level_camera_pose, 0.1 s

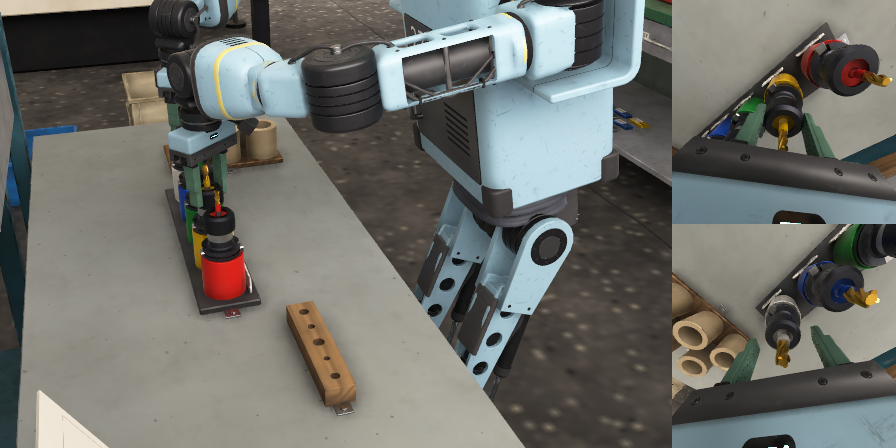R -296 560 1432, -1 100 0, -18 0 -98, 72. L -213 580 1175, 1 100 0, -56 1 -83, 50. Base. Camera 727, 0 48 88, 100 0 0
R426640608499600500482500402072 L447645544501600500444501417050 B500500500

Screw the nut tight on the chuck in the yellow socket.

R427630608499600500483500401072 L446645544500600500411500454041
